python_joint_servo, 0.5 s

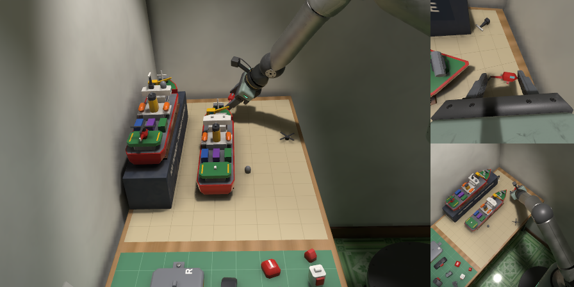R joints 10 55 -20 93 -9 -10 2, 676 -327 50, 57 -43 -70, -26 -90 34, 63. Torso joints 514. Camera 660 850 649, 6 -83 -55, -100 -3 -6
arm.servo_j([0.176, 0.959, -0.357, 1.625, -0.159, -0.178, 0.038])
arm.gripper.move(0.063)
torso.move(0.514)

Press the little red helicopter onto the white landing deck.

arm.servo_j([-0.026, 0.985, -0.556, 1.663, -0.227, -0.057, -0.094])
arm.gripper.move(0.060)
